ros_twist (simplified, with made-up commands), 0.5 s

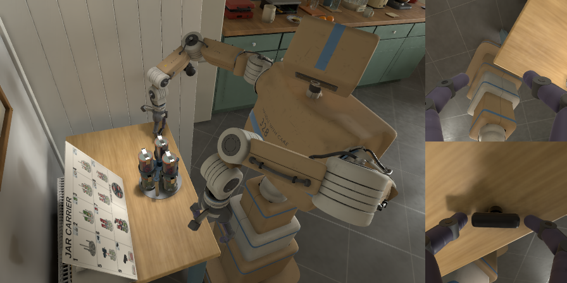R 362 -493 26, 0 0 -100, -59 -81 0, 66, tips 0 -42 146, 0 41 147. L 397 185 285, 0 0 -100, 50 -86 0, 63, tips 0 40 146, 0 -40 147. Base. Camera 588 483 955, -34 -63 -70, -92 38 10

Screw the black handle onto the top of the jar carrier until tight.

right_twist: {linear: {x: 0.000, y: 0.000, z: 0.000}, angular: {x: 0.00, y: 0.00, z: 0.00}}
right_gripper: {position: 0.046}
right_thumb: {thumb_x: 0.000, thumb_y: 0.021, thumb_z: -0.001}
right_index: {index_x: 0.000, index_y: -0.021, index_z: 0.000}
left_twist: {linear: {x: 0.000, y: 0.000, z: 0.000}, angular: {x: 0.00, y: 0.00, z: 0.00}}
left_gripper: {position: 0.063}
left_thumb: {thumb_x: 0.000, thumb_y: 0.000, thumb_z: 0.000}
left_index: {index_x: 0.000, index_y: 0.000, index_z: 0.000}
cmd_vel: {linear: {x: 0.000, y: 0.000}, angular: {z: 0.000}}
